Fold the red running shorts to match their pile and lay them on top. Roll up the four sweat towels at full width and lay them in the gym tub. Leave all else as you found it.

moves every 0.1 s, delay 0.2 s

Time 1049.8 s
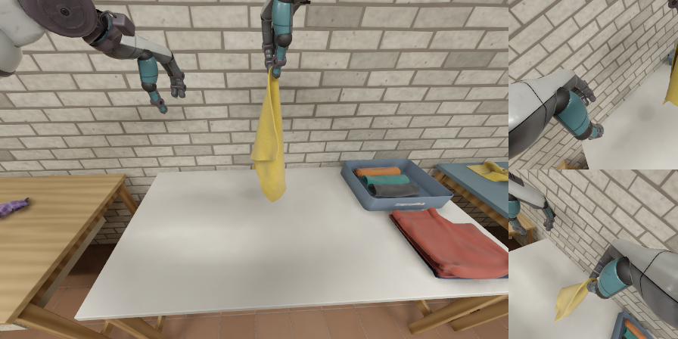C538 R510518372496600500464499593000t522548653i524570654m509555581e625489300 L440537379505598520477521405059t521482653i530402655m506402655e344521273 E500538

Li500499500
Lt500504501i499494501m500507497
Lt500514501i496484501m501523484
Lt500524500i493477500m502537462
Lt501522499i493479498m502534447
Lt500519497i495485496m502519458
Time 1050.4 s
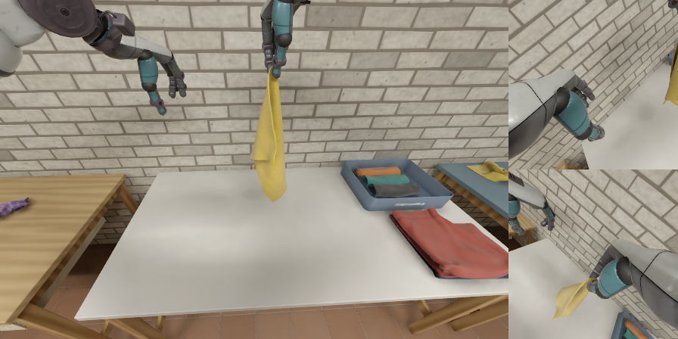C538 R510518372496600500464499593000t522548653i524570654m509555581e625489300 L440537379505598520477521405065t521491654i528391656m506419644e344521273 E500538

Lt500510498i498493498
Lm500501493
Lm500500497
hold
R500500500500502500500 L501500501500501500500
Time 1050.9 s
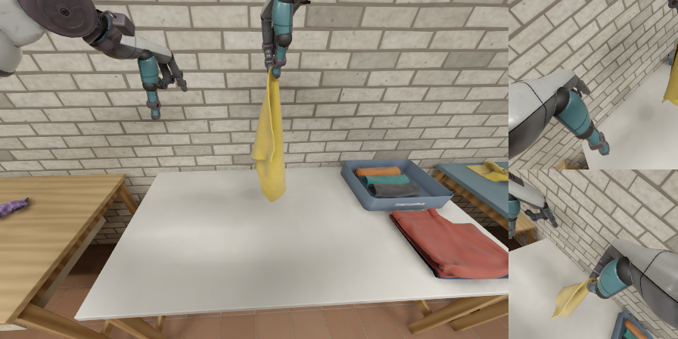C538 R510518372496600500464499593000t522548653i524570654m509555581e625489300 L440537379505598520477521405085t521514652i522371653m508446594e344521273 E500538

R501500500500507500500 L505501503502504501500
R501500500500510500500 L509502506504508501500
R500499500500512500500 L513503509505512502500t500494502i500506502m500500499
R500499500500512500500e492488498 L516504511507514502500t500499500i500501500m501500500
R500500501500512500500 L520504514510517503500t500497501i500502501
